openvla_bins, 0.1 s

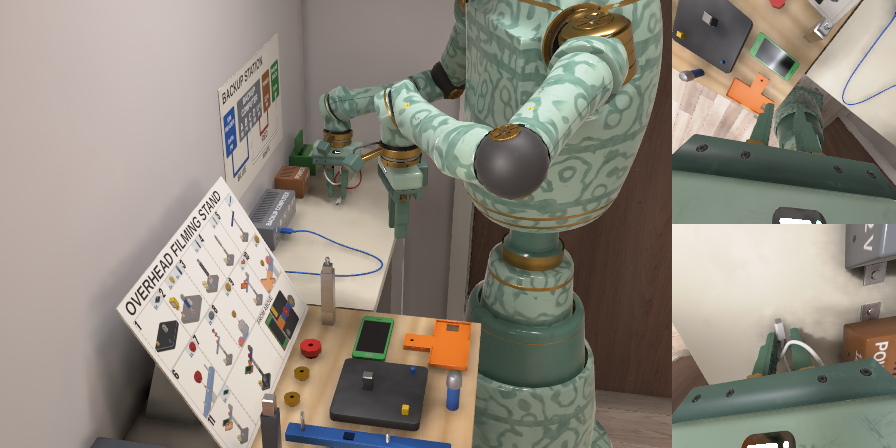R 3 -75 1886, -1 93 38, -99 -7 14, 19. L 105 3 1351, 1 88 47, -19 -46 87, 28. Base. Camera 846, -1 -88 -47

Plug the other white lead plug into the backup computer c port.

130 123 126 131 111 123 44 128 128 128 128 128 128 66 128 128 128
